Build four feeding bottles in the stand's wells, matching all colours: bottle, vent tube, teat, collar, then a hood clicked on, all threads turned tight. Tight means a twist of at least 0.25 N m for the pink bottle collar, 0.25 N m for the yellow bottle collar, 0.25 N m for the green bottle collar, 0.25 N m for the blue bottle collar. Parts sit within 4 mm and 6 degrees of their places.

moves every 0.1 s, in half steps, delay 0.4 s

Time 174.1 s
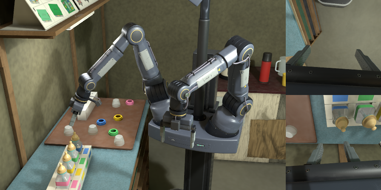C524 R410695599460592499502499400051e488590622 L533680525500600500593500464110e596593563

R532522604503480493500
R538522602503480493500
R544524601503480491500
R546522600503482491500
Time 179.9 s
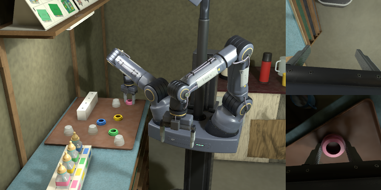C524 R473743754500600500585500447056e460642691 L533680526500600500593500464110e595593563

R473472391498466500500
R474476393498464500500e514430435
R473478391498462500500e534424444
R474478393498462500500e547426452
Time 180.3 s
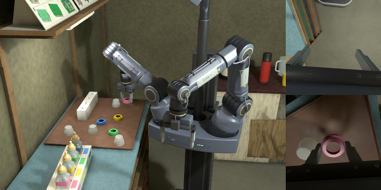C524 R468734739500600501590500457056e457629680 L533680526500600500593500464110e595593563

R472476395500462500500e554432457
R472474393500462500500e552440456
R471476391500462500500
R472478393498462498500
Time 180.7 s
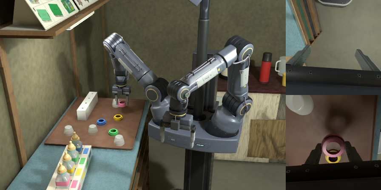C524 R462729715500600500598500483056e461613665 L533680525500600500593500464110e595593563

R472476393498462498500
R474476393500462500500
R474476393500462502500
R474476393498462500500
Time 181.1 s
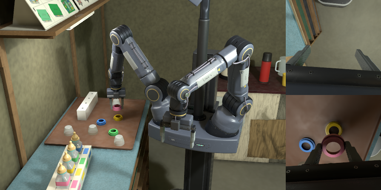C524 R457725695500600501600500508056e471600655 L533680525500600500593500464110e595593563

R474476395498464500500
R474476393498462500500
R474476393498462500500
R472476395500462500500
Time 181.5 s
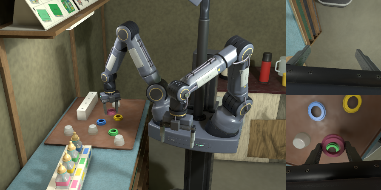C524 R449719668500600501592500539056e480593646 L533680525500600500593500464110e595593563

R472476395500462500500
R474476395498462500500
R474476393498462500500
R474476393498462500500
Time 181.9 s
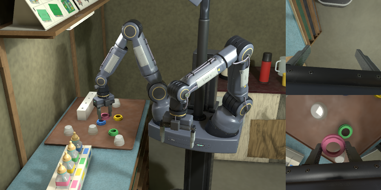C524 R444715648500600500579500561056e486590644 L533680525500600500593500464110e595593563

R473476391500462500500
R474478397500464500500
R474476395498462500500
R474476393498462500500
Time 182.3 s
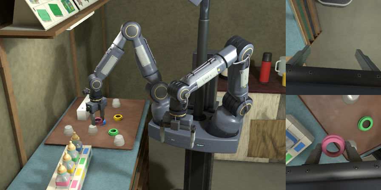C524 R437709622500600500556500583056e484591643 L533680525500600500593500464110e595593563

R474476395498462500500
R474476395500462500500
R474476395500462500500
R474476393498462500500
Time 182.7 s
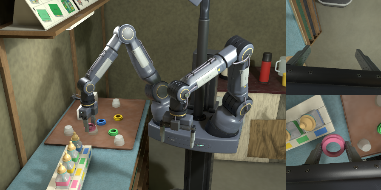C524 R431705599500600500530500595056e477594637 L533680525500600500593500464110e595593563

R474476395498462500500
R474478395498462502500
R473480391500462502500
R472482393500464500500
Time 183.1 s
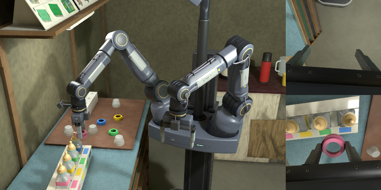C524 R424700575501600501502499600056e469599628 L533680525500600500593500464110e596593563

R472490393498466500500
R472498393498468502500
R478524410498476502500
R486560437498486500500
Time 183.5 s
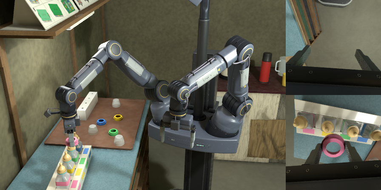C524 R419696555500600501477499597056e461608614 L533680525500600500593500464110e596593563

R491578469498494500500
R497566490498498502500
R502544500
R503516504
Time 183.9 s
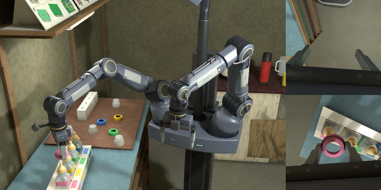C524 R413697533501600501455500589056e456624597 L533680525500600500593500464110e596593563

R503502504
hold
hold
hold
